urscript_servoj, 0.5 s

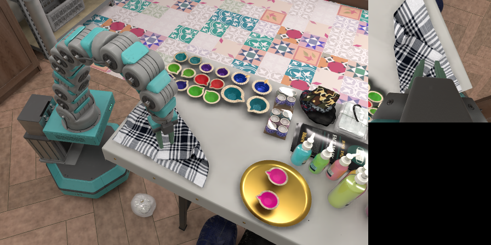R joints 21 8 5 12 -9 34 28, 518 -263 64, 4 -3 -100, -82 -57 -2, 26. Torso joints 207. Camera 642 -753 856, -8 59 -80, 99 14 0
servoj([0.3688, 0.1419, 0.0789, 0.2148, -0.1567, 0.5995, 0.4844])
rq_move(172)
set_torso([0.207])

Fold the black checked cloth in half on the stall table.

servoj([0.4092, 0.1379, 0.0609, 0.2262, -0.1255, 0.6010, 0.8349])
